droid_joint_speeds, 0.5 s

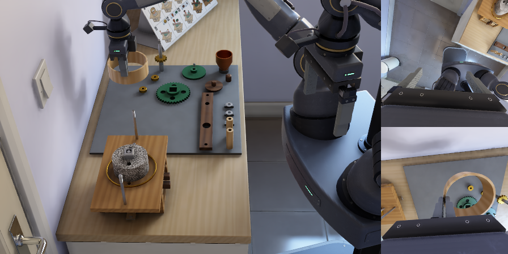R joints 34 43 20 60 -34 75 6, 546 -467 177, 0 0 -100, -30 -95 0, 5. L joints -23 -11 7 87 -17 112 24, 268 219 493, 0 0 -100, 0 -100 0, 110. Torso joints 583. Base. Camera 653 864 1070, -17 -74 -65, -97 25 -4

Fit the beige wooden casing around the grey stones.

[-0.41, -0.11, 0.08, 0.15, -0.03, 0.15, 0.49, 1.00, 0.00, 0.00, 0.00, 0.00, 0.00, 0.00, 0.00, 0.00, 0.000, 0.000, 0.000, 0.000]
